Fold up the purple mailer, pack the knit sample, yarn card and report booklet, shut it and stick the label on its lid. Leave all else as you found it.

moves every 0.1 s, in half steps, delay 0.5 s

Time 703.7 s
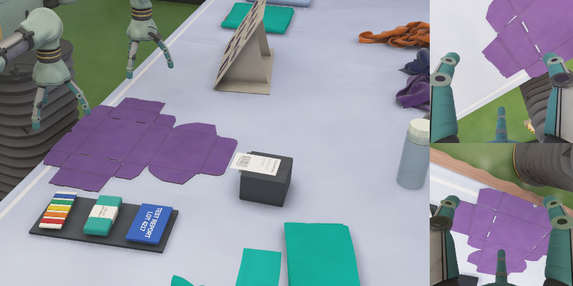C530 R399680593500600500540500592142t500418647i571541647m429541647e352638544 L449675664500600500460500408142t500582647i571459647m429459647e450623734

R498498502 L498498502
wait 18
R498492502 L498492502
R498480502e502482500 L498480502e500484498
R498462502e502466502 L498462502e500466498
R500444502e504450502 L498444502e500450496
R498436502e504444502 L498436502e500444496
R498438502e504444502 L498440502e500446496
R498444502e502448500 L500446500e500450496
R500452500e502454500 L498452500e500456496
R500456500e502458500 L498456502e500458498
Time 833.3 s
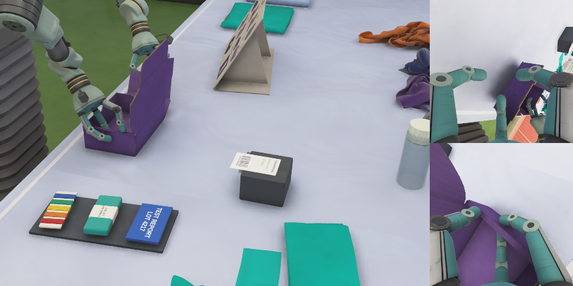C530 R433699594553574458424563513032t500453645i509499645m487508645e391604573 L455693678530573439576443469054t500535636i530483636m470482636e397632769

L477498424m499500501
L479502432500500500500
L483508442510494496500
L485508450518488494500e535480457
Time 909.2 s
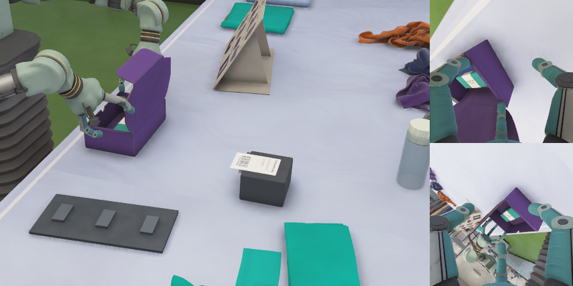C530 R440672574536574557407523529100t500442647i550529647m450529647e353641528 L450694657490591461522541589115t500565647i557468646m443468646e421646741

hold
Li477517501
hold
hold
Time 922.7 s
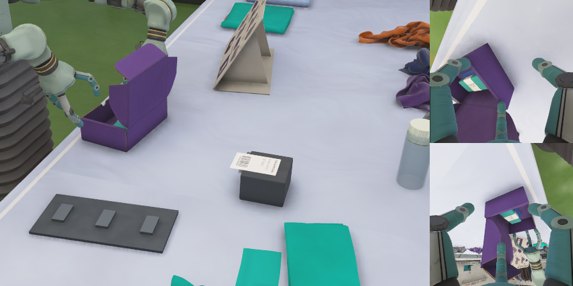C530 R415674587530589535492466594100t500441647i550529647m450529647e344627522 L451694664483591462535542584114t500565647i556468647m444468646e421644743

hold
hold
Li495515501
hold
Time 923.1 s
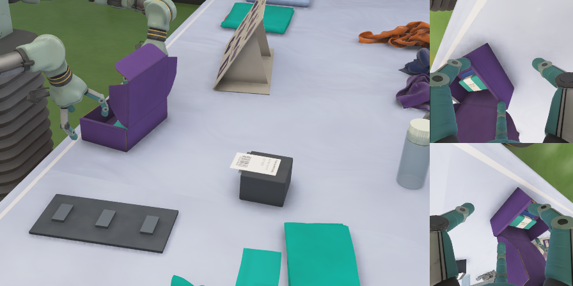C530 R419686592517592534533462586100t500441647i550529647m450529647e355632528 L452694664483591461535542584114t500565647i556468647m444468646e421644743

R502500500
hold
Lm492505501
R504502498
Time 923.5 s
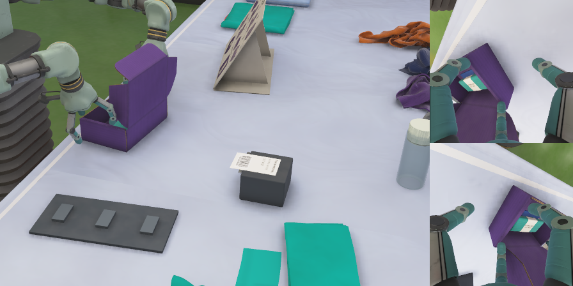C530 R420690596515593534541463583100t500441647i550529647m450529647e358634530 L452694664483591461535542584114t500565647i556467647m444468647e421644743

R506502498
hold
Lm492505500
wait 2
R500512504
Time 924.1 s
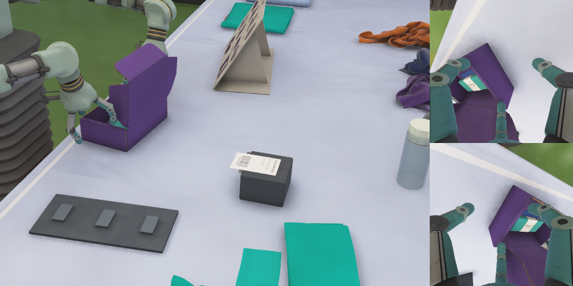C530 R421690595515593534541463583100t500441647i550529647m450529647e358634530 L452694664484591461535542584114t500565647i556468647m444468647e421644743

R500524506
R500532506
R500530502
R500528500
R500536500i500499500
R502536502i500497501
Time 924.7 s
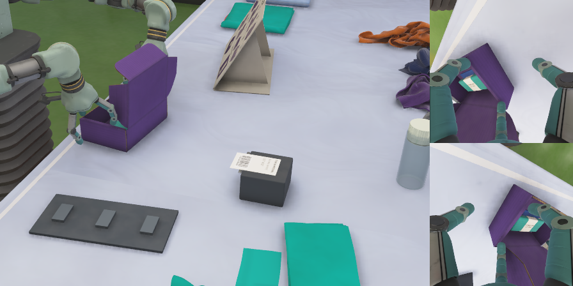C530 R421691596515593534541463583100t500441647i550529647m450529647e359635531 L452694664484591461534542584114t500565647i556468647m444468647e421644743

R500534504496500504500 Li496514501m493504500
Ri498494502m498496501 L498542496512502500500
Rm498496502 Li497513501m494503500
Ri498493503m497495502
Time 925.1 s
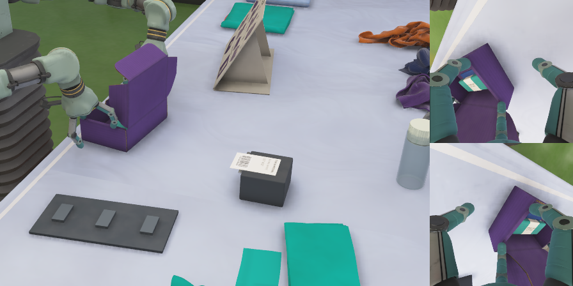C530 R421694596516592536540461583101t500441647i551532646m451531646e358637530 L451694664484591462535542584114t500565647i556468647m443468647e421644743

Ri498492503 L498536496t500496500i494510501m501503501
Ri498492503m497494502 L498508500t500495500i494505501m505503501
Ri498491503 L502478506510506498500i495503500m506502500
L518462520502524492500t500497500
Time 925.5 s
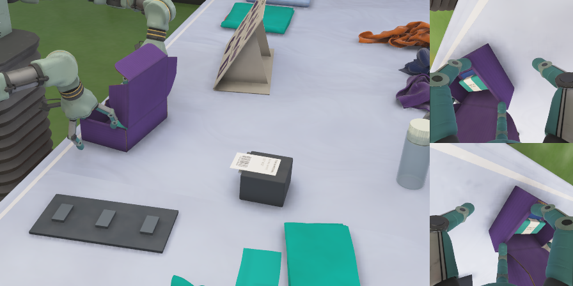C530 R421694596517591537540459582102t500442647i551533645m451532646e357638530 L451694664484591462534542584114t500565647i555468646m443468646e421644743

Ri496491502m495494502 L537452535490548484500i500499500m506502500
Ri495490502 L551458535480566478500i503498500
Ri494490502m493493502 L556464521474576474500i495503501m505503501
Ri494489502m493493502 L556470503470578470500t500491500i482510499m516509500
Rm493494501 L552474491471578468500t500497500i495503500m505503500
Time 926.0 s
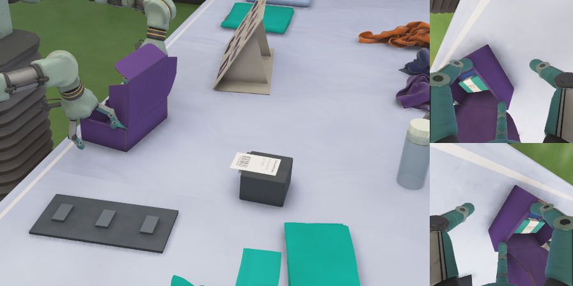C530 R422694596517591538540458582101t500442647i553532646m453531646e357638530 L452692665483592464539539583104t500560647i551471646m447470646e422641743

Rm493494501 L544476483471576466500t500501500i503498500m497498500
Rm492494501 L534478475469576465500t500504500
Ri494489502 L523478468469574463500
Rm491494501 L509482462469574463500
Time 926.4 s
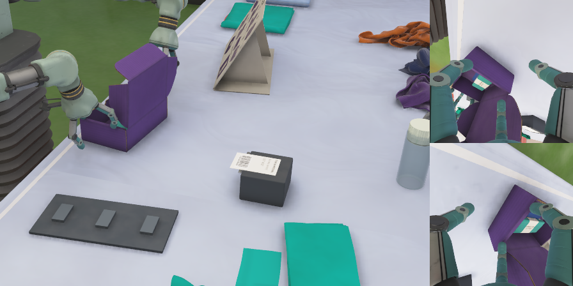C530 R421694596517591538540458582100t500442647i552530647m452529647e357638530 L461685669480589459575541553095t500558647i547473647m453473647e423636741

L481486456471566464500
Ri494489501 L461490455472556470500
L463496467482536480500
Rm490495500 L480496486490518490500
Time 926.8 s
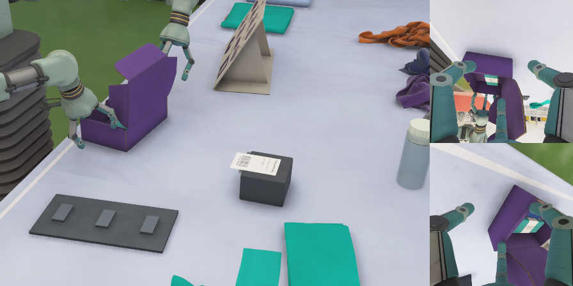C530 R421694596517591538539458582100t500442647i551530647m452529647e357638530 L468681665478585452596528505098t500558647i549471647m451472647e425635735

Ri494488501 L496500496
hold
hold
hold
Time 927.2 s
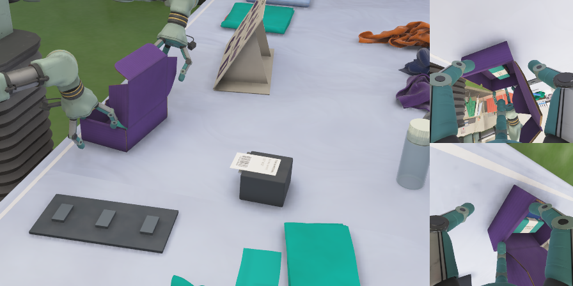C530 R421694596517591538539458582100t500441647i551530647m451529647e357638530 L463678657476581447594507468099t500558647i550471647m450471647e425636734

Ri494488501
Rm490496500 L502502502
L504502502
hold
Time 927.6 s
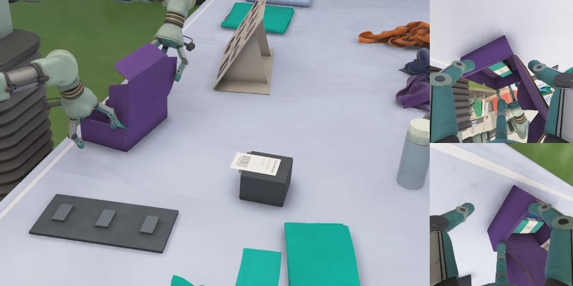C530 R421694596517591538539458582100t500441647i550530646m450528646e357638530 L462678656476581447594505465099t500558647i550471647m450471647e425637735

Rm490496501
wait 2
R500536500m490497501 L482498508502492500500
Ri494487501 L464496515504480498500
L444496509506460498500
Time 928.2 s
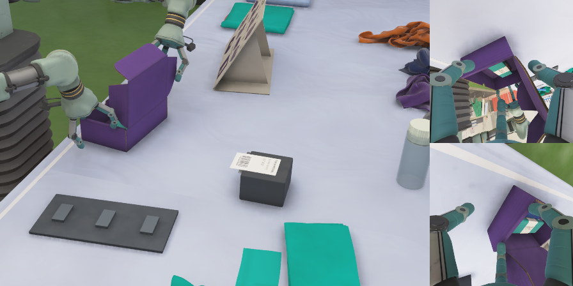C530 R421694596517591538540458582100t500441647i550530646m450528646e357638530 L463679657476581447594505465099t500558647i550471647m450471647e425637735

Rm489497500 L436496495506446496500
L434500477504442496500
Rm488497500 L441498465502448496500
L449496457496460502500t500496500
L457492451490468506500
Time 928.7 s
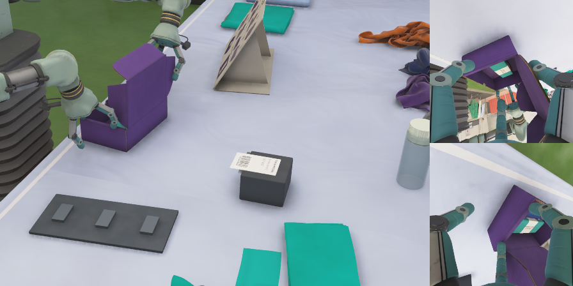C530 R421694596517591538539458582100t500441647i551530646m451529647e357638530 L458678658483582446597505476100t500559647i550471647m450471647e422638742

Rm488498500 L469494451484476504500t500492501
L479498454482480500500t500491501
L487500454482482498500t500490501
Ri493487502 L491502456484482496500
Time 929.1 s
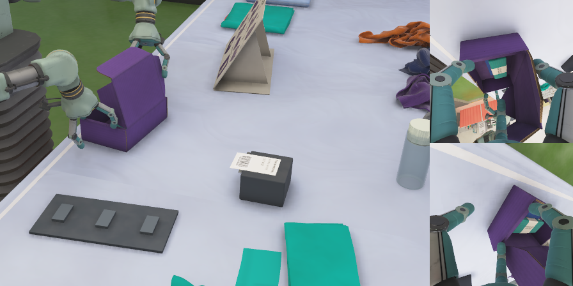C530 R421694596517591538540458582100t500441647i551529646m450528646e357638530 L448678654503583445600502509103t500563646i550471647m450471647e419640749

L495508454492482488500t500492500
L501514452500482478500t500492500
Rm488499501 L505518448506482470500
L511518450509482468500
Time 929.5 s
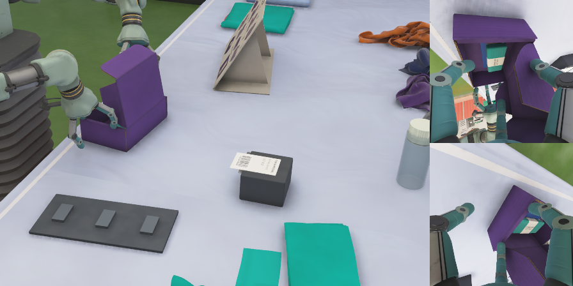C530 R421694596517591538540458582100t500441647i551529646m450528646e357638530 L444677646511578438597504523101t500560647i550471647m450471647e418645748

L515518458512488470500t500498500
L521518466518494472500
Rm489499500 L524518472522500474500t500501500
Ri493486501 L524518474522500476500t500503500
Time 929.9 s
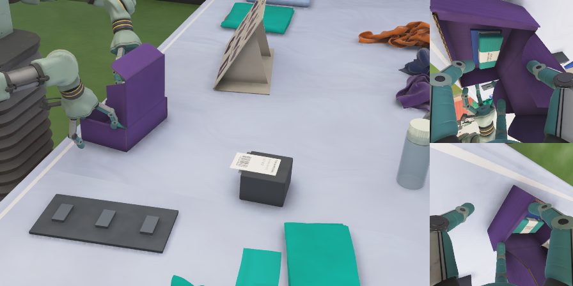C530 R421694596517591538540458582100t500441647i551529647m449528646e357638530 L444679639527574439594494535097t500554647i550471647m450471647e420648743

L522514480516502484500t500504500
Rm489500499 L518508486t500504500
L512504494t500504500
L506502498500500500500
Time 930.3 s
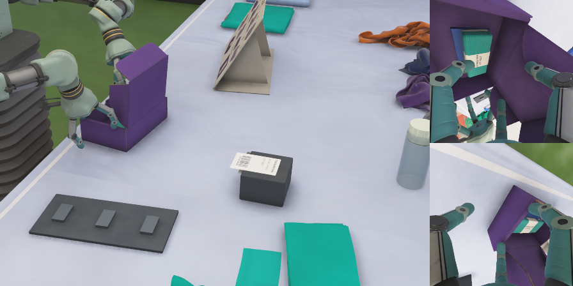C530 R421694596517591538540458582100t500442647i550530647m449529647e357638530 L447682632543573448589475538096t500553647i550471647m450471647e424647733

L504500500t500504500
Ri493486500m490499500
Lt500504500
L502498502498502504500t500504500
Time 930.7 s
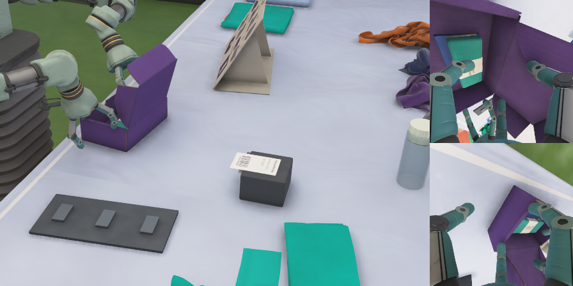C530 R421694596517591538540458582101t500442647i550529647m449529647e357638530 L450684630548574453587466536098t500556646i550471647m450471647e425646727

L496488516490504516500t500505500
Rm491498500 L489474532480506530500
L485466546473508538500
Rm491498501 L483464550473510540500
Ri494488502 L489472554483514534500
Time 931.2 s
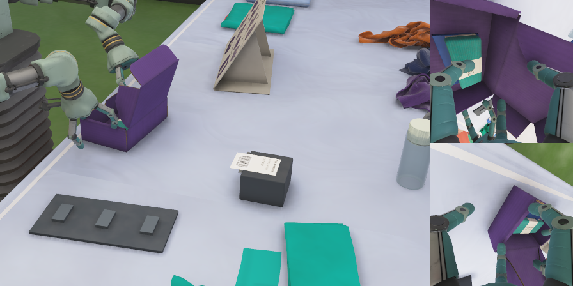C530 R421694596517591538540458582101t500442647i550529646m449530646e357638530 L450684630549573453587466536099t500556647i550471647m450471647e425646727

Rm492498501 L497480554498522528500t500501500
Ri494489502 L505486554506526522500
Rm492497501 L509488554510528520500t500499500
Ri494490502 L519494556512526514500t500498500
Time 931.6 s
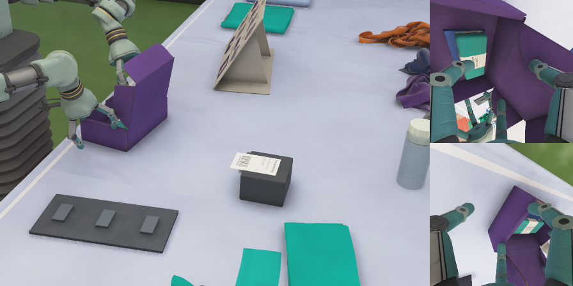C530 R421694596517591538540458582100t500442647i550528646m449530646e357638530 L447680634535574443592484536101t500560647i550471647m450471647e422648739

L531498555512524508500
L527502538510516504500t500498500
hold
Ri494491502 L504500506502502500500
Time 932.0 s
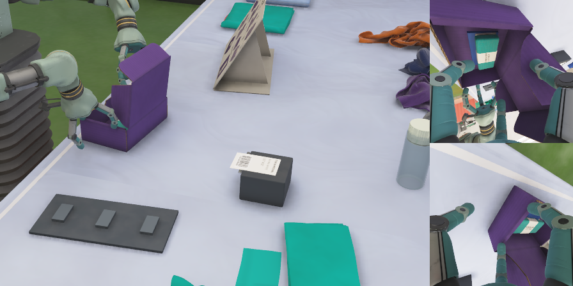C530 R421694596517591538540458582100t500442647i550528646m449530646e357638530 L446676643515577438597501524102t500561647i550471647m450471647e419644747

hold
hold
R500510504e520486512 L515498534496500504500
R500490502i494492502m492496500 L531494571492500508500
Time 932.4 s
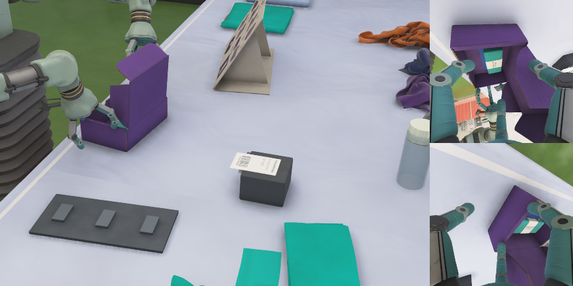C530 R421694596517591538539458582100t500442647i550528647m449530647e357638530 L450676652503582442599505511100t500559647i550471647m450471647e419641748

R500488504i494492501 L552476603484500518500
R500492508492500500500i495495500m497498499 L562452603474502528500
R496502508i497498500m505502500 L565418557461502539500
R496510502i500500499m507503500 L560400497455504545500
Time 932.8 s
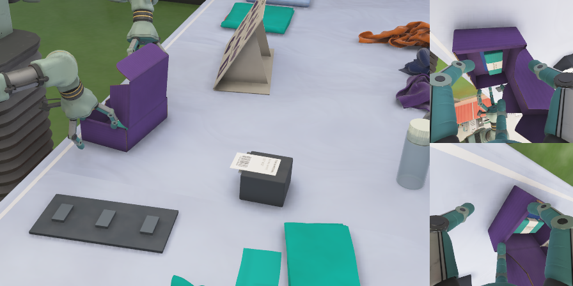C530 R421694596517591538539458582100t500442647i550528647m449530647e357638530 L450676652503582443599504511100t500558647i550471647m450471647e419641749

R498516500i501502500m507503500 L543402429459504541500
R498522498i503504500 L526424386469504534500
R498526500i503504500 L504458364484502520500
R496530502i503505501 L488488362
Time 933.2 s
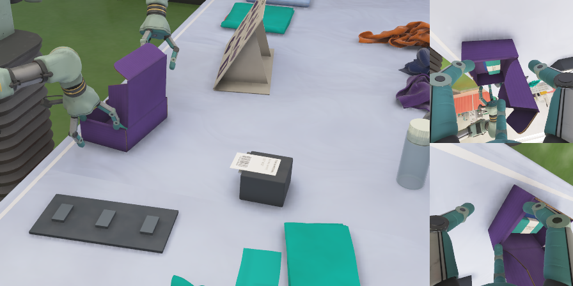C530 R422693597515592535540462583099t500442647i546521648m442526647e358635531 L459671669493575434598518510100t500558647i550471647m450471647e415640756

Ri503505501 L478516382
Rm500497501 L476532408
R498526508i504504502m501495501 L483530448
Ri505504502m501494501 L492516478
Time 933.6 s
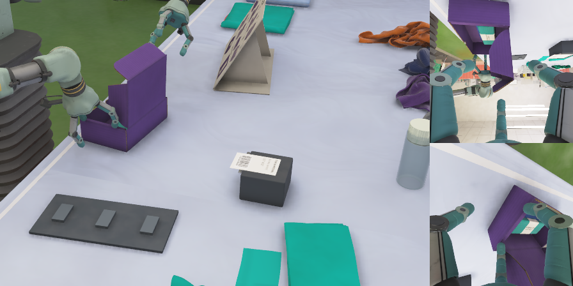C530 R422693596516592535540461583097t500441647i547524646m449530647e358636530 L466655656475553419591543500100t500558647i550471647m450471647e424638738

Ri505504502m501493501
Ri506504502m501492501
Ri506505502m501492501
Ri507505502m501491501
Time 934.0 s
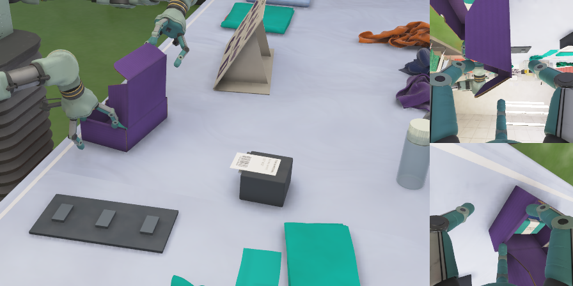C530 R421694596517592537539460583099t500442647i547527645m449533646e357637530 L463657635474552419590544499100t500558647i550471647m450471647e426642728

Ri508506502
Rm501491501 L500500506
Ri508506502 L500498508
R498524510492504504500i509506502
Ri509507502
Ri510507502m502493501
R498524512m501496501
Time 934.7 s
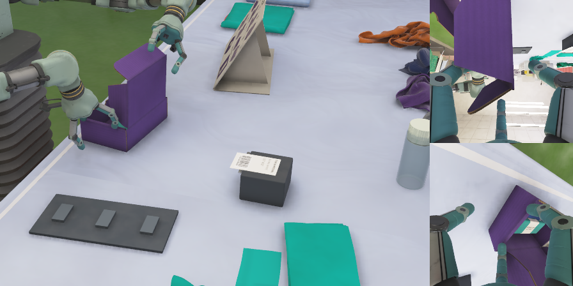C530 R422694595517591537538459583099t500442647i548527646m449530646e357637530 L462659634474552419590544500100t500558647i550471647m450471647e426642728

Rm501499501
Ri500497501m500505500
Ri496494501
Ri494492501m499504499
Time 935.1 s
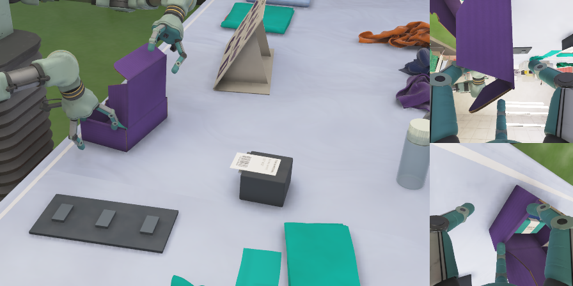C530 R422694595516591537539459583099t500442647i550529647m450526647e357637530 L462659634474552419590544500100t500558647i550471647m450471647e426642728

Ri493490501m499502499
Ri491489501
Ri490487501
Ri489486501
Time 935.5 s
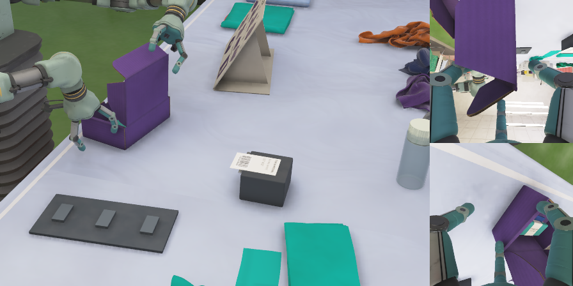C530 R422696596515592537540460583107t500442647i559539647m451526648e358637531 L463659635474552419590544500100t500558647i550471647m450471647e426642729

Ri488485502
Ri486483502
R498508498i485482502
R498498498i484480502
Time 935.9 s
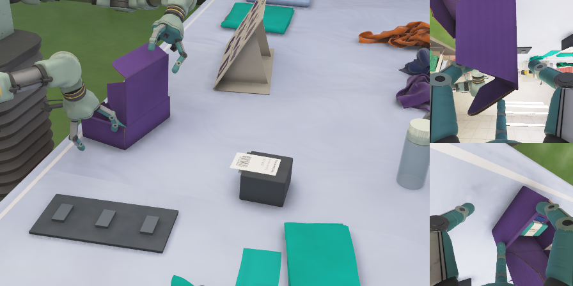C530 R421696597515592536540461583107t500442647i558538645m450528647e358637531 L462659635474552419590544500100t500558647i550471647m450471647e426642728

R498476500i496495500
R496460498i504506500
R494460502i507509500
R494472520500508500500
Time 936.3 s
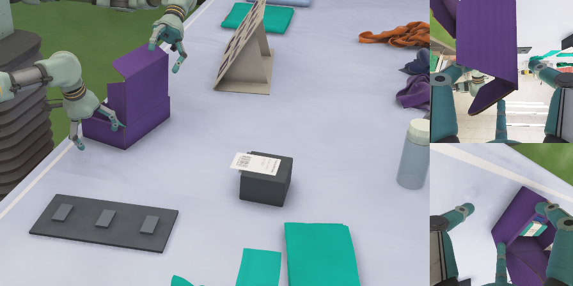C530 R421696597515592536540461583105t500442647i555534645m450529647e358638531 L462659635474552419590544500100t500558647i550471647m450471647e426642728

R491486536500512500500
R493496532500512500500
hold
hold
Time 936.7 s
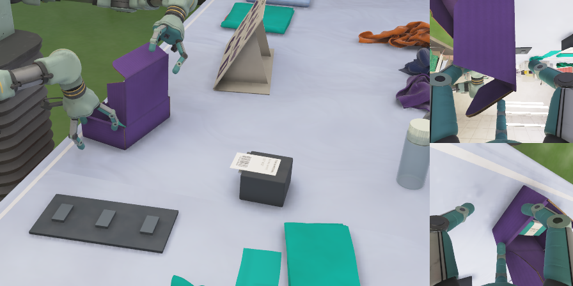C530 R421693596516593534541463583096t500442647i546524647m450529647e358635530 L463659635474552419590544500100t500558647i550471647m450471647e426642729

hold
Ri500501500
hold
R496496502
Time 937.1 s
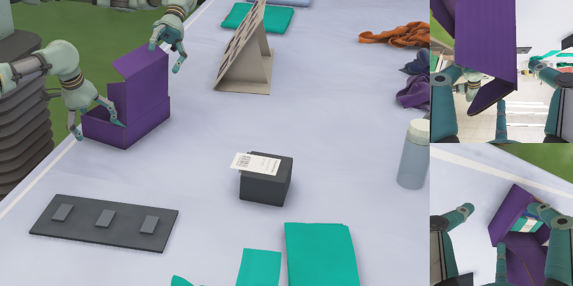C530 R420691601518593533545463581100t500442647i550528647m450529647e360634532 L463659635474552419590544500100t500558647i550471647m450471647e426642729

R494496502
hold
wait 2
R496504502
R494512504500502502500
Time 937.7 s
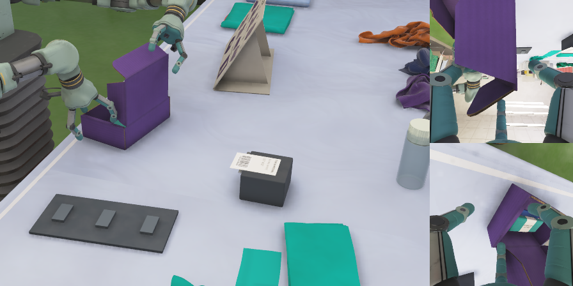C530 R420691601518593533546463581100t500442647i550529647m450529647e360634532 L462659635474552419590544500100t500558647i550471647m450471647e426642729

R494518504
R496518502
R498518500
R498522500
R498522500i500499500
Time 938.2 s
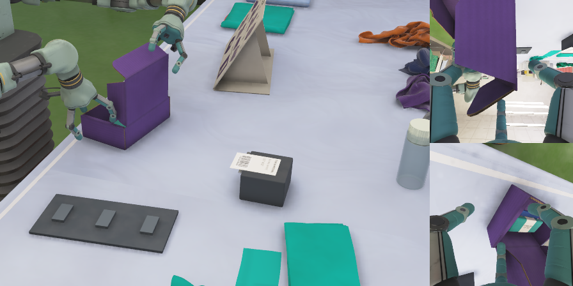C530 R420691601518593533546463581100t500442647i550529647m450529647e360635532 L462659635474552419590544500100t500558647i550471647m450471647e426642729

Ri500498500
Ri500497501
Ri500496501m499497501
Ri499495502
